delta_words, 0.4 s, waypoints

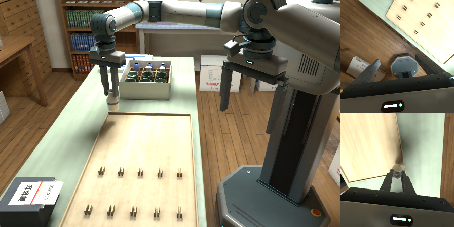R -227 497 950, 0 100 0, -93 0 37, 29. L 195 375 590, 0 100 0, -68 0 73, 128. Base. Camera 632, 0 53 85, 100 0 0

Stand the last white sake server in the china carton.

R up 28 away 1 tipaway 0 close 10 L right 0 tipaway 0 B500500500
